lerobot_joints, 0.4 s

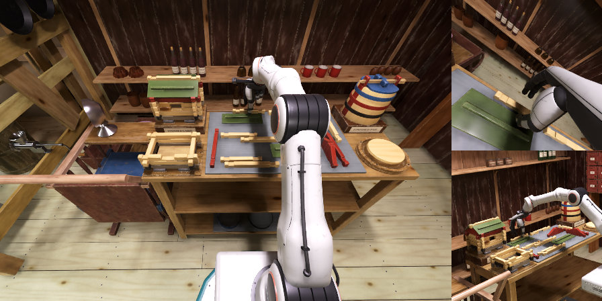R joints 0 43 63 -11 43 -12, 870 24 50, -1 0 -100, 100 1 -1, 59, tips 21 26 177, 34 106 178, 9 107 178, -14 57 94, -31 56 84. Torso joints 369. Base. Camera 22 156 634, 67 -1 -74, -1 -100 0
{"j1.pos": -0.1, "j2.pos": 43.3, "j3.pos": 62.8, "j4.pos": -10.8, "j5.pos": 43.1, "j6.pos": -11.7, "grip.pos": 43, "thumb_x.pos": 21.1, "thumb_y.pos": 26.3, "thumb_z.pos": 176.7, "index_x.pos": 34.2, "index_y.pos": 106.4, "index_z.pos": 178.3, "middle_x.pos": 9.2, "middle_y.pos": 106.7, "middle_z.pos": 177.8, "ring_x.pos": -13.7, "ring_y.pos": 56.7, "ring_z.pos": 93.5, "little_x.pos": -30.5, "little_y.pos": 56.0, "little_z.pos": 84.0, "t1.pos": 368.8, "forward.pos": 0.0, "left.pos": 0.0, "turn_left.pos": 0.0}

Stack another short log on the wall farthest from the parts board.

{"j1.pos": -0.2, "j2.pos": 39.5, "j3.pos": 69.2, "j4.pos": -10.0, "j5.pos": 40.2, "j6.pos": -10.8, "grip.pos": 43, "thumb_x.pos": 21.2, "thumb_y.pos": 26.1, "thumb_z.pos": 176.7, "index_x.pos": 34.1, "index_y.pos": 106.4, "index_z.pos": 178.3, "middle_x.pos": 9.2, "middle_y.pos": 106.7, "middle_z.pos": 177.7, "ring_x.pos": -13.8, "ring_y.pos": 57.2, "ring_z.pos": 93.1, "little_x.pos": -30.3, "little_y.pos": 56.0, "little_z.pos": 84.1, "t1.pos": 368.7, "forward.pos": -0.1, "left.pos": 0.2, "turn_left.pos": 0.0}
